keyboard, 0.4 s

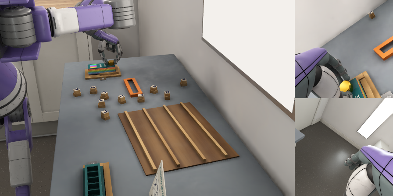R -513 251 656, 0 100 0, 18 0 -98, 96, tips 15 -12 123, 21 106 124, 4 106 125, -13 107 122. L -163 478 1356, 0 100 0, -97 0 -23, 21, tips 15 -29 124, 24 -64 125, 6 -65 125, -10 -43 56. Base. Camera 532, -1 43 90, 100 3 0

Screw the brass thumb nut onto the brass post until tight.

L> r2 x1 thumb 0 7 2 index 1 -4 1 middle 0 -4 1
